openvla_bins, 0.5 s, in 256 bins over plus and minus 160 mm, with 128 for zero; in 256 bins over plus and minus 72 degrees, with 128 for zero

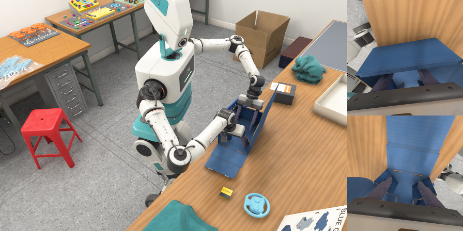R 312 132 1330, 34 50 80, -83 -24 50, 93. L 388 59 1452, -21 93 31, 84 33 -43, 76. Base. Camera 1058, -6 -74 -67

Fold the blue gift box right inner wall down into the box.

108 148 103 128 128 128 185 128 128 128 128 128 128 154 128 128 128
